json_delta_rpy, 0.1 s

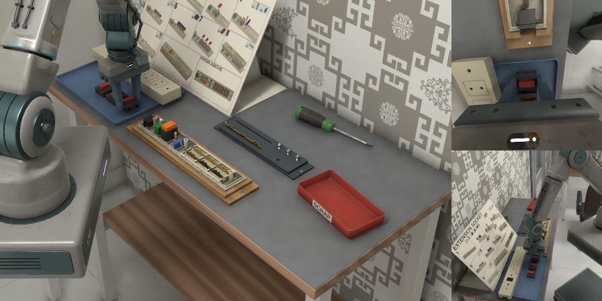R 176 450 28, 0 0 -100, -75 -66 0, 40. Base. Camera 434 -976 951, -1 80 -60, 100 1 -1

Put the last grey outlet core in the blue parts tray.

{"arm": {"position": {"x": -0.1, "y": 0.0, "z": -1.6}, "grip": 0.33}}
